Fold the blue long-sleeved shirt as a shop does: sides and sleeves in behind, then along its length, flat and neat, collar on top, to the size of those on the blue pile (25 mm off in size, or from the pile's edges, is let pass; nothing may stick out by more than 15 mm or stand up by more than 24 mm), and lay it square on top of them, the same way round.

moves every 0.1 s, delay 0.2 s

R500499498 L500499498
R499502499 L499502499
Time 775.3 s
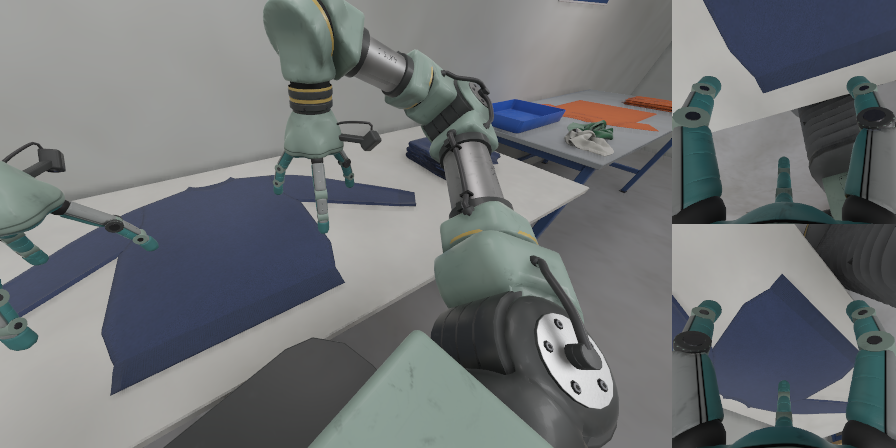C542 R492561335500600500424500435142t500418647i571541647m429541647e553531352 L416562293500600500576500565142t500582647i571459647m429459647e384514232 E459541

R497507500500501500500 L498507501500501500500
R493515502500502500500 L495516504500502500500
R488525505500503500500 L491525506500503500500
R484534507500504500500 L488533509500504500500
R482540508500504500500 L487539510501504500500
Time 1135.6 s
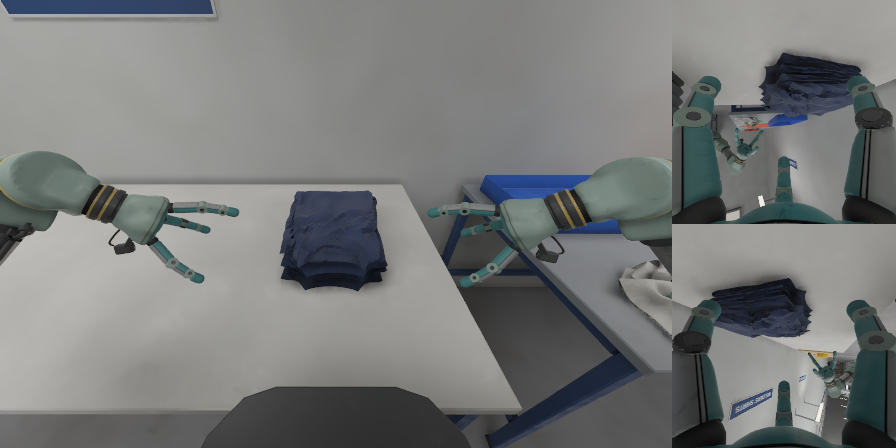C535 R559576335436568535434474430142t500418646i571541646m429541646e631580272 L431577337566569531438527574142t500582647i571459647m429459647e363577269 E500536

R506495489 L493493485501497500500
R504496492 L495494488
R503497494501500500500 L496495492501498500500
L498497495
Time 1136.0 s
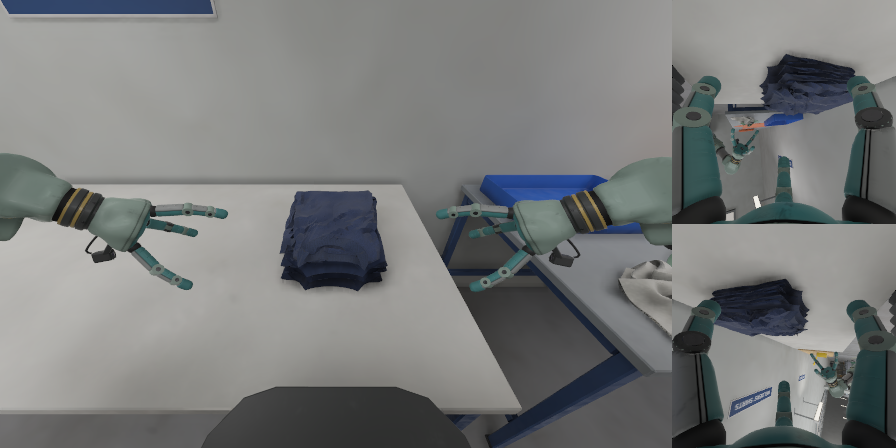C535 R561575331436568536434474430142t500418646i571541646m429541646e633579268 L428575332564568535434526571142t500582647i571459647m429459647e360575262 E500536

hold
hold
hold
hold
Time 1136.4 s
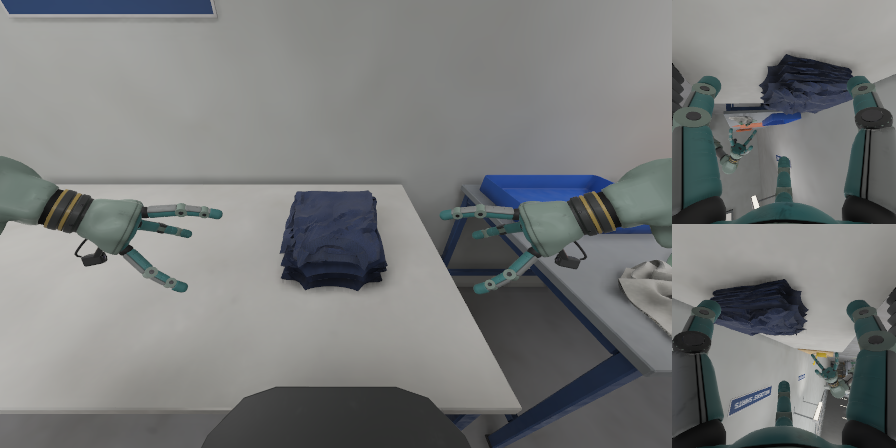C535 R562574330436568536434475429142t500418646i571541646m429541647e634579267 L427574330564568536433525570142t500582647i571459647m429459647e359575260 E500536

hold
hold
hold
hold
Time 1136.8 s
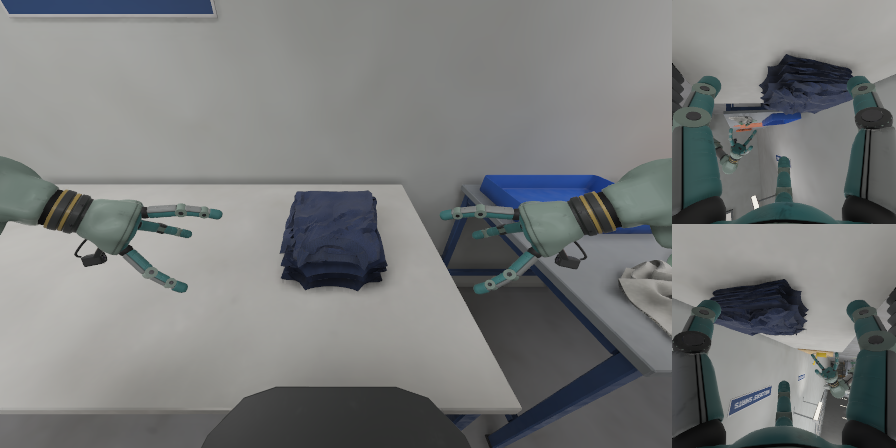C535 R562574330436568536434475429142t500418646i571541646m429541646e634579267 L427574330564568536433525570142t500582647i571459647m429459647e359575260 E500536

hold
hold
hold
hold
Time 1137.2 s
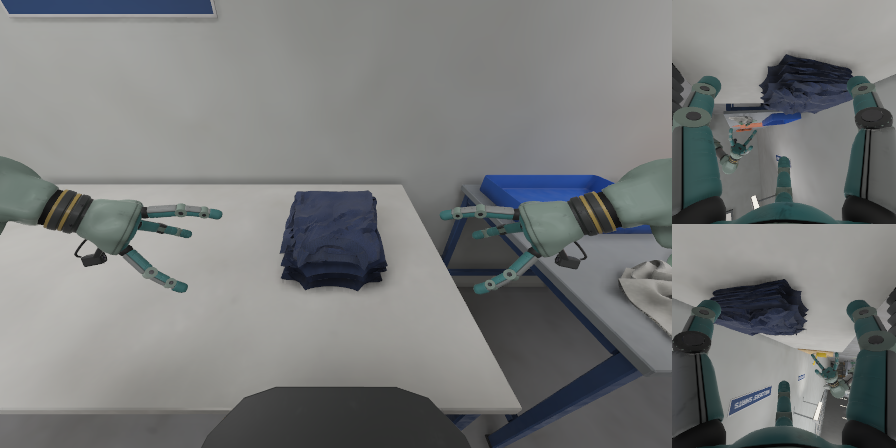C535 R562574330436568536434475429142t500418646i571541646m429541646e634579267 L427574330564568536433525570142t500582647i571459647m429459647e359575260 E500536

done
